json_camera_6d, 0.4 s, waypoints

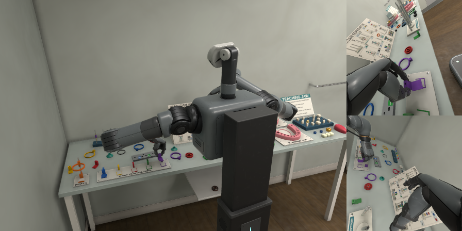R 272 -68 1601, 4 92 39, -88 -15 46, 96, tips 17 -13 122, 29 106 123, 6 107 125, -18 107 121. L -86 235 1548, -6 93 36, -72 22 -66, 5, tips 17 -31 123, 25 -60 125, 6 -45 64, -13 -42 57. Base. Camera 1754, -4 -92 -40
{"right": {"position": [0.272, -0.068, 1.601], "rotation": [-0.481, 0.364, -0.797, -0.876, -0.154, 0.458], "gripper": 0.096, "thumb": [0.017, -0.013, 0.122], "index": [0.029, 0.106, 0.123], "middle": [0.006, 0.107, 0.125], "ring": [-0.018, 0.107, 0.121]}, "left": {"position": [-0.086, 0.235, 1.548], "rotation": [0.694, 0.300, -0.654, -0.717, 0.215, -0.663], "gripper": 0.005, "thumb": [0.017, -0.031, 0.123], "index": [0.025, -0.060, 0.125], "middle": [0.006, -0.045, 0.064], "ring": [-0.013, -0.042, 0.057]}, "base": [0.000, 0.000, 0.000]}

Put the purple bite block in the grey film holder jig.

{"right": {"position": [0.272, -0.068, 1.601], "rotation": [-0.481, 0.364, -0.798, -0.876, -0.154, 0.458], "gripper": 0.096, "thumb": [0.017, -0.013, 0.122], "index": [0.029, 0.106, 0.124], "middle": [0.006, 0.107, 0.125], "ring": [-0.018, 0.107, 0.121]}, "left": {"position": [-0.067, 0.236, 1.550], "rotation": [0.570, 0.338, -0.749, -0.820, 0.168, -0.547], "gripper": 0.000, "thumb": [0.019, -0.040, 0.121], "index": [0.024, -0.051, 0.121], "middle": [0.006, -0.044, 0.064], "ring": [-0.013, -0.041, 0.057]}, "base": [0.000, 0.000, 0.000]}
